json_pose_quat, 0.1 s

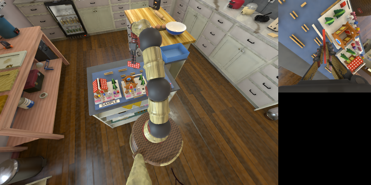R 632 -258 189, -19 27 -94, -55 76 33, 6. Base. Camera 32 146 836, 39 -31 -87, -62 -79 0
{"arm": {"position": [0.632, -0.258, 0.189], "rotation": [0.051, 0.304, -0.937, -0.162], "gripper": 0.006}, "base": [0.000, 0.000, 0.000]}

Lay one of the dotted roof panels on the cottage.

{"arm": {"position": [0.615, -0.233, 0.197], "rotation": [0.050, 0.236, -0.947, -0.210], "gripper": 0.000}}
